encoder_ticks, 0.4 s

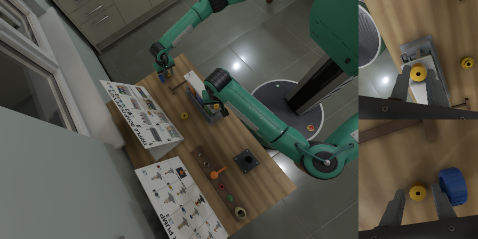R joints 60 39 -65 57 -112 81 -77, 715 -419 23, 0 0 -100, 100 2 0, 42. L joints 76 10 -78 84 -104 98 139, 598 -41 195, 0 0 -100, 93 -37 0, 24. Torso joints 691. Camera 760 226 958, 2 -35 -94, -90 41 -17
2731,2494,1306,2692,775,2972,1169,42,2917,2165,1158,3003,859,3159,3635,24,691

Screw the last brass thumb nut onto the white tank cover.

2730,2496,1307,2698,775,2970,1170,0,2917,2163,1157,3000,859,3158,3634,0,691
